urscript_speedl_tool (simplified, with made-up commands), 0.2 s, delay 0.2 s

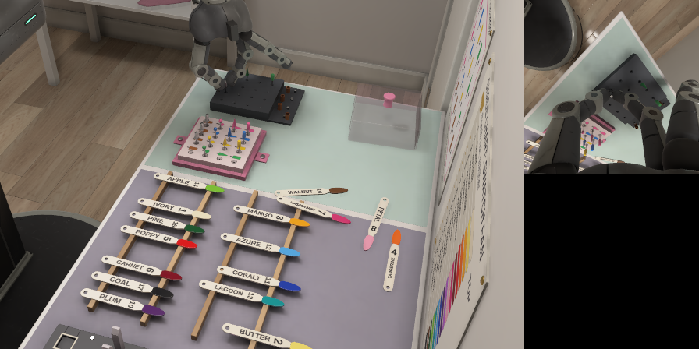R -55 685 1017, 7 100 4, 88 -8 48, 3, tips 0 -15 176, 30 118 163, 0 11 178, -30 122 160. Base. Camera 739, 2 68 73, 100 -3 0

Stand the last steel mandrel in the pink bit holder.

speedl(in_tool([-0.048, -0.038, -0.138, 0.00, 0.00, 0.00]), a=5)
rq_move(254)
set_thumb([0.000, 0.000, 0.000])
set_index([0.000, 0.000, 0.000])
set_middle([0.000, 0.000, 0.000])
set_ring([0.000, 0.011, -0.010])
set_base([0.000, 0.000, 0.00])
